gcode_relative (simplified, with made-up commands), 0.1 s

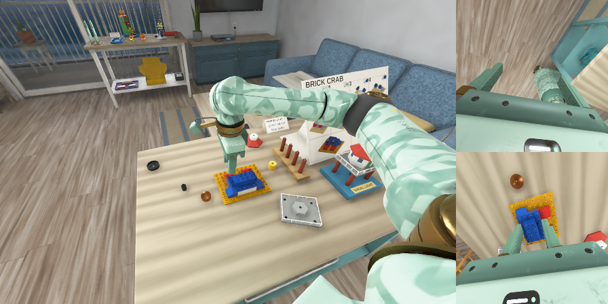R 492 -261 890, 0 0 -100, 95 -32 0, 38. L 533 382 1063, 0 0 -100, 0 -100 0, 110. Base. Camera 179 -47 1279, 62 -41 -67, -56 -83 0

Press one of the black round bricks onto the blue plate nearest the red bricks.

T1 G91 G1 X11.4 Y21.0 Z0.3 A-0.1 B0.0 C-2.3 S38.3
